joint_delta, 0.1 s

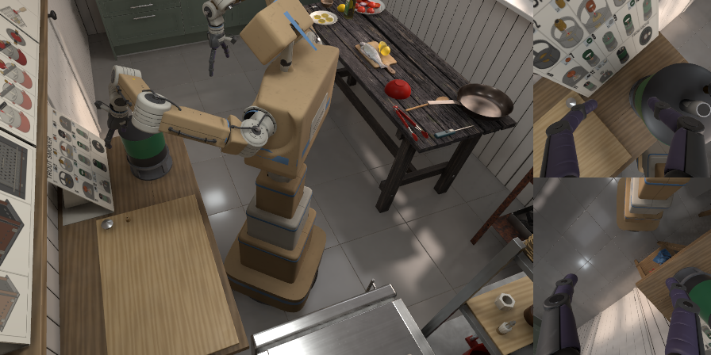R joints 133 18 -107 97 -83 39 75, 371 -175 1237, 0 0 -100, 0 100 0, 126, tips 0 -74 146, 0 74 147. L joints 121 31 -119 80 -68 11 -127, 546 315 1173, 36 2 -93, 6 -100 0, 74, tips 0 46 146, 0 -45 147. Torso joints 627. Base. Camera -332 1029 2148, 24 -60 -77, -92 -39 2

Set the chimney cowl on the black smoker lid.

R500500500500500500500500 L473567485543525438517501 B500500500
